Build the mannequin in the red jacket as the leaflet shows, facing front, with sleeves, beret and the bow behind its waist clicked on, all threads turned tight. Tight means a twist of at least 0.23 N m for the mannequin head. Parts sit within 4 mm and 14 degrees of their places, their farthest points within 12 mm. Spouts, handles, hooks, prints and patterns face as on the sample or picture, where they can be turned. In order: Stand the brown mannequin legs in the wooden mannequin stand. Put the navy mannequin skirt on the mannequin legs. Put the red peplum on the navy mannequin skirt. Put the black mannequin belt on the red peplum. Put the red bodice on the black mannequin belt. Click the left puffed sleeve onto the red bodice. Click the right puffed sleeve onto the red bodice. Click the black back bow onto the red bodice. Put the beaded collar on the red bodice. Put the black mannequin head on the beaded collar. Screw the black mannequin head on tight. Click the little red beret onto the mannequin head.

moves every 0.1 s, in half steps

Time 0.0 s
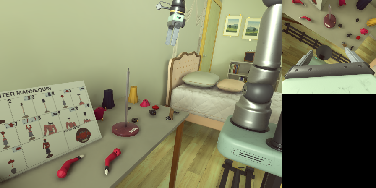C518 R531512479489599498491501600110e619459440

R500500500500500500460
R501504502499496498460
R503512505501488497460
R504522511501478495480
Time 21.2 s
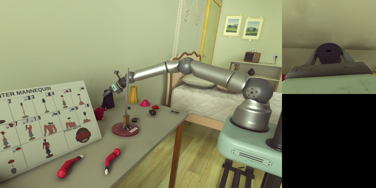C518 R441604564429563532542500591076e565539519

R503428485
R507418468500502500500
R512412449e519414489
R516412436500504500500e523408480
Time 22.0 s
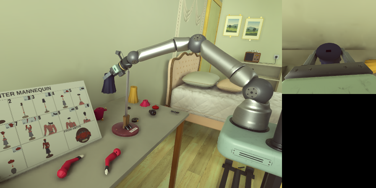C518 R447568542431563535545500589076e574506511

R515414429500504500500
R516414431
R515412429500502500500
R516414431500504500500
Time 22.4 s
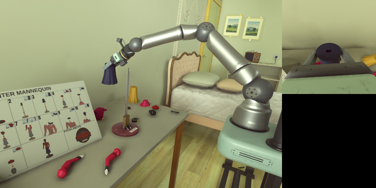C518 R450549527432563536547500588076e579491502

R516414431e521456465
R518414430500502500500e522460467
R517414433500504500500e520460463
R517414428e518462460
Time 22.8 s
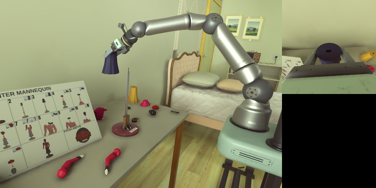C518 R454531511433563538549500587076e583482494

R521418428500504500500
R528420429
R536426426501504502500
R550438430
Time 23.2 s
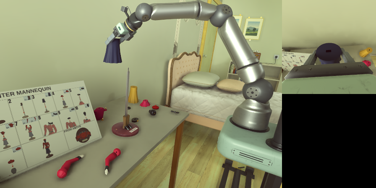C518 R459515497433563540551500586076e589473484

R570464433500504500500
R584490445500504500500e575454450
R579514457500504500500
R562528471
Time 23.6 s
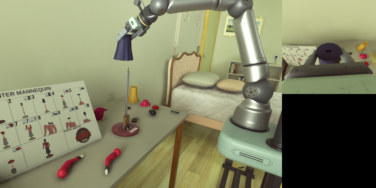C518 R477510483435563542554500584076e604464473

R535532485
R513530495
R501520502
hold
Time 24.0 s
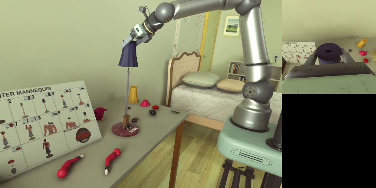C518 R481516481435563542554500584076e607462469

hold
hold
R499502498500494500500
R497504499499490498500
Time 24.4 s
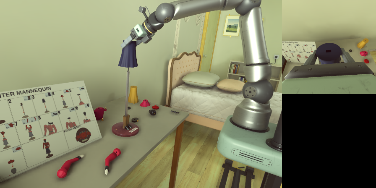C518 R481517481434563541553500585076e607462469

R498508501
R500512500
R502514499
R500510500
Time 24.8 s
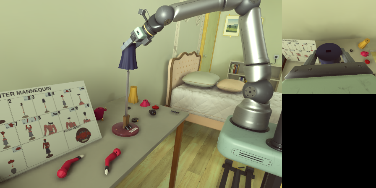C518 R481520481434564539551500586076e607462470

R500506500
hold
hold
hold
R499514498
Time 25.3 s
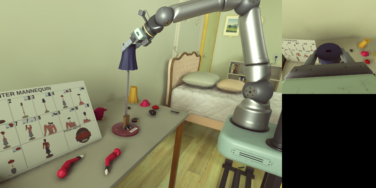C518 R481520481434564539551500586076e607462470

R499530498
R500542500
R503550501
R500570500
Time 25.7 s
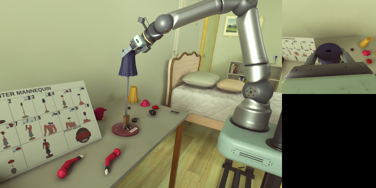C518 R481529481434564539551500586076e604463471

R500586500e467516523
R502596499e461520529
R500598500e457524529
R500598500e452530530
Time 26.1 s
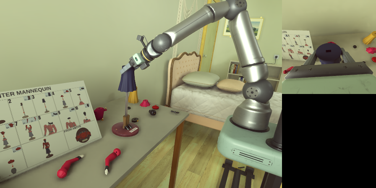C518 R481550481434564539551500586076e596468477

R501598497e450534533
R501596497e446540535
R500594500e445544536
R500586500e450544533
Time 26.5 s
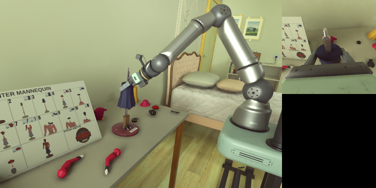C518 R481571481434564539551500586076e584476485

R501570497
R501548497
R501530497
R501512497
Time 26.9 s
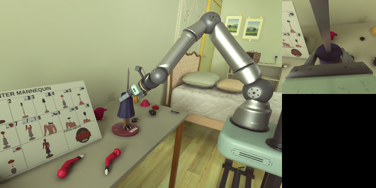C518 R481583481434564539551500586076e577483489

R499502498500498500500
hold
hold
R499498498500500500512
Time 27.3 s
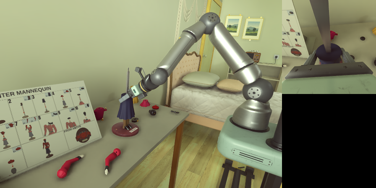C518 R481584481433564539550500586076e577483489

hold
hold
hold
R501500502
R501500502
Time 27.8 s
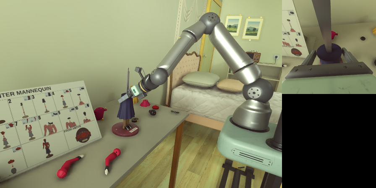C518 R481584481433564539550500586088e577483489

hold
hold
hold
R516486491
R534470483
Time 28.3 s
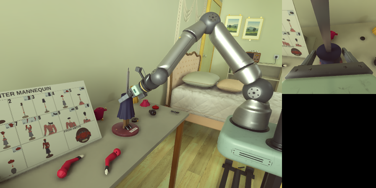C518 R482583480433564539550500586088e578482488

R553458488497498499500
R564458503493498500500
R567472537490496499500e588456496
R563490570486492499500e588470517
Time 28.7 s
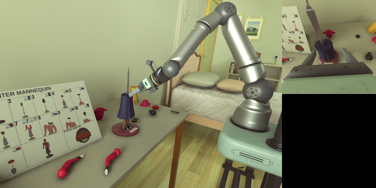C518 R495574481433565535548503587088e593472485

R560502588483490498500e583480529
R558504589482490497500
R555510593482490497500
R549514594483492498500
